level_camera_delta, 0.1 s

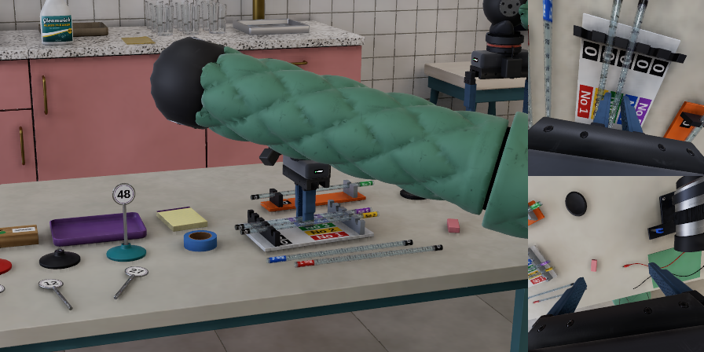R 452 364 1655, 0 100 0, 97 0 23, 110. L 79 545 1565, 0 100 0, -37 0 93, 18. Camera 574, 0 28 96, 100 0 0

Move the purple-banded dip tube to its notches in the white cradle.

R500500500500500500500 L501500500501501500482
